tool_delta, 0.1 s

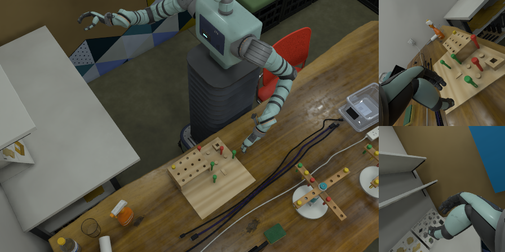R -550 1229 1284, -81 22 -55, -59 -15 80, 42, tips 13 12 104, 18 67 105, 3 67 105. L 251 1637 812, 0 100 0, 73 0 68, 31, tips 12 -17 105, 18 -61 105, 3 -61 106. Base. Camera 1809, -2 87 50, 100 3 0

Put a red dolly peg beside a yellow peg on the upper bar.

R500500500500500500501i500500500m500500500 L557470516501501522500t500501500m500500500 B500500500
